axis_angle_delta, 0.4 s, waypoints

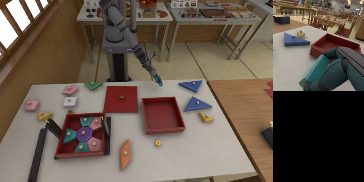R 497 291 94, -1 57 -82, 99 9 6, 51, tips 13 8 105, 19 73 107, 5 71 105. Base. Camera 1139 51 754, -63 9 -77, 10 99 4

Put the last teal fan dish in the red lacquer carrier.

position: 0.6 -0.6 0.4; rotation: -0.91 -0.13 0.40 31.9; gripper: 3.7; thumb: 0.0 2.0 -0.3; index: 0.0 -0.4 0.0; middle: 0.0 -1.6 -0.3
base: 0.0 0.0 0.0
